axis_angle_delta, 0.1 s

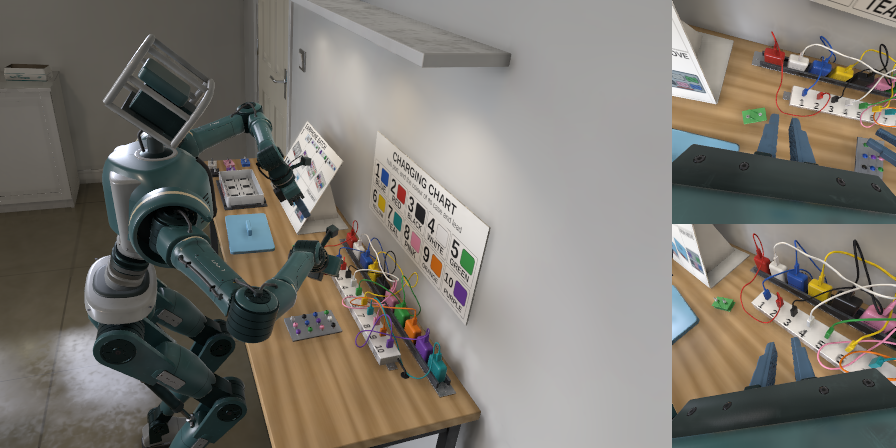R 445 -150 111, 46 57 -67, 78 -63 0, 21. L 432 61 183, 51 -1 -86, 0 -100 1, 16. Base. Camera 54 -1257 910, 30 82 -49, 95 -31 6

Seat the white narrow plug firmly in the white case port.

right position: 0.0 0.0 0.0
left position: -4.8 1.2 1.1; rotation: 0.14 0.99 0.00 3.9
base: 0.0 0.0 0.0
